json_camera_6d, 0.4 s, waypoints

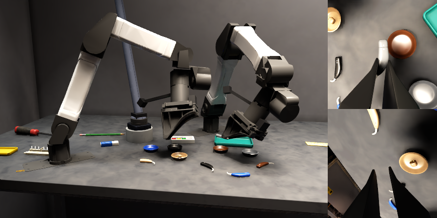R 8 78 833, 1 97 -26, 30 24 92, 19. L 194 82 875, -48 82 33, 79 23 57, 13. Camera 321, 0 -98 -20
{"right": {"position": [0.008, 0.078, 0.833], "rotation": [-0.954, 0.088, 0.285, 0.299, 0.241, 0.924], "gripper": 0.019}, "left": {"position": [0.194, 0.082, 0.875], "rotation": [-0.386, -0.530, 0.755, 0.789, 0.233, 0.568], "gripper": 0.013}}

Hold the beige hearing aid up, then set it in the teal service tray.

{"right": {"position": [-0.030, 0.109, 0.827], "rotation": [-0.920, -0.283, 0.271, 0.278, 0.016, 0.960], "gripper": 0.019}, "left": {"position": [0.246, 0.074, 0.954], "rotation": [-0.348, -0.551, 0.758, 0.911, -0.009, 0.412], "gripper": 0.010}}
